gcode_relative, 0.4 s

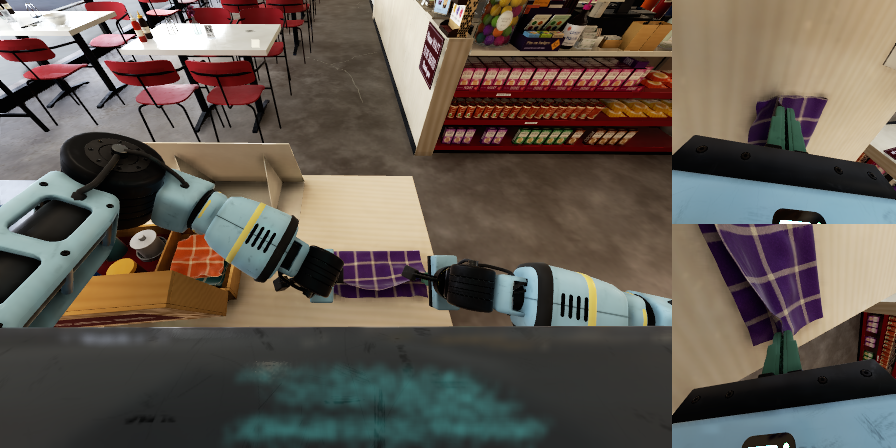R 384 -232 48, 50 0 -86, 86 -2 50, 2. L 385 27 48, 38 -1 -92, 92 -1 38, 2. Base. Head 0 52. Camera 103 0 625, 62 0 -78, 0 -100 0

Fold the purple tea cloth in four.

T1 G91 G1 X13.1 Y0.9 Z35.1 A-0.5 B2.0 C0.0 S0.0
T2 G91 G1 X13.3 Y-0.4 Z33.9 A0.5 B1.0 C0.0 S1.5
